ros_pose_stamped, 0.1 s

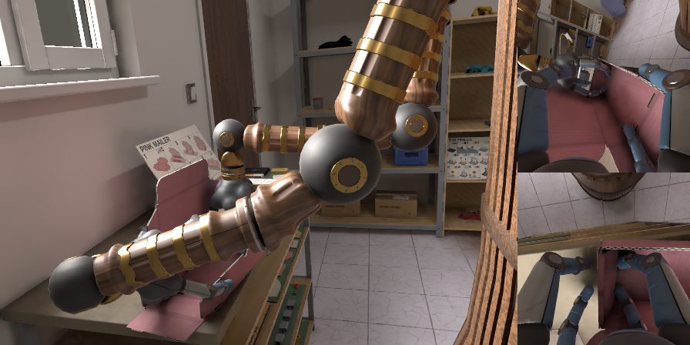R 549 -80 22, 2 -3 -100, 78 62 0, 66, tips 0 -43 178, 44 0 178, 0 43 178, -42 0 178. L 574 121 83, -17 -94 -31, -84 30 -44, 168, tips 0 95 179, 90 0 180, 0 -93 179, -82 -7 181. Base. Camera 202 806 454, 29 -92 -25, -96 -28 -8
right_pose: {position: {x: 0.5486, y: -0.0802, z: 0.0219}, orientation: {x: 0.435, y: 0.900, z: -0.007, w: 0.016}}
right_gripper: {position: 0.0663}
right_thumb: {thumb_x: 0.0000, thumb_y: -0.0428, thumb_z: 0.1782}
right_index: {index_x: 0.0441, index_y: -0.0003, index_z: 0.1782}
right_middle: {middle_x: 0.0001, middle_y: 0.0431, middle_z: 0.1784}
right_ring: {ring_x: -0.0418, ring_y: -0.0003, ring_z: 0.1784}
left_pose: {position: {x: 0.5744, y: 0.1213, z: 0.0829}, orientation: {x: 0.352, y: -0.728, z: 0.473, w: 0.349}}
left_gripper: {position: 0.1681}
left_thumb: {thumb_x: 0.0000, thumb_y: 0.0945, thumb_z: 0.1789}
left_index: {index_x: 0.0900, index_y: 0.0000, index_z: 0.1797}
left_middle: {middle_x: 0.0000, middle_y: -0.0932, middle_z: 0.1787}
left_ring: {ring_x: -0.0820, ring_y: -0.0067, ring_z: 0.1808}
base: {forward: 0.0000, left: 0.0000, turn_left: 0.000}

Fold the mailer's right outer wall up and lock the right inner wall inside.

right_pose: {position: {x: 0.5493, y: -0.0808, z: 0.0203}, orientation: {x: 0.435, y: 0.900, z: -0.011, w: 0.021}}
right_gripper: {position: 0.0563}
right_thumb: {thumb_x: 0.0000, thumb_y: -0.0395, thumb_z: 0.1775}
right_index: {index_x: 0.0357, index_y: -0.0004, index_z: 0.1763}
right_middle: {middle_x: 0.0000, middle_y: 0.0369, middle_z: 0.1765}
right_ring: {ring_x: -0.0361, ring_y: -0.0003, ring_z: 0.1768}
left_pose: {position: {x: 0.5727, y: 0.1205, z: 0.0793}, orientation: {x: 0.355, y: -0.722, z: 0.473, w: 0.359}}
left_gripper: {position: 0.1650}
left_thumb: {thumb_x: 0.0000, thumb_y: 0.0929, thumb_z: 0.1792}
left_index: {index_x: 0.0904, index_y: 0.0000, index_z: 0.1796}
left_middle: {middle_x: 0.0006, middle_y: -0.0917, middle_z: 0.1790}
left_ring: {ring_x: -0.0940, ring_y: -0.0001, ring_z: 0.1785}
base: {forward: 0.0000, left: 0.0001, turn_left: 0.000}
